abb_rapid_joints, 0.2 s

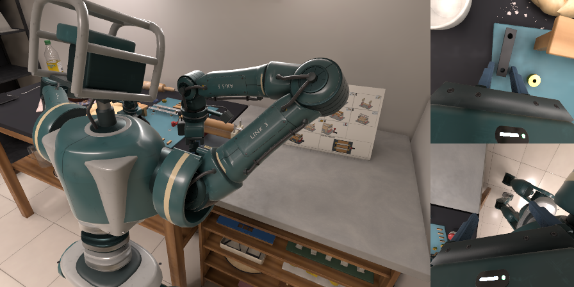R joints 152 40 -104 140 -38 76 -35, 199 -120 1133, 0 -1 -100, -84 -54 1, 110. L joints 107 64 -124 91 -103 79 115, 472 479 924, 2 36 -93, 100 -6 0, 34. Torso joints 405. Base. Camera -325 -495 1573, 73 44 -52, 51 -86 0
T_ROB_R: MoveAbsJ [151.9,39.9,-104.4,140.1,-37.8,76.3,-35.5], vmax, fine, tool0;
T_ROB_R: g_MoveTo 110.0;
T_ROB_L: MoveAbsJ [106.9,63.7,-124.4,90.8,-102.7,79.1,115.3], vmax, fine, tool0;
T_ROB_L: g_MoveTo 34.3;
Set_torso [405.0];
Set_base [0.0,0.0,0.0];

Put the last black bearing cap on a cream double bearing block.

T_ROB_L: MoveAbsJ [107.0,63.8,-124.2,90.7,-102.2,79.2,114.3], vmax, fine, tool0;
T_ROB_L: g_MoveTo 0.3;
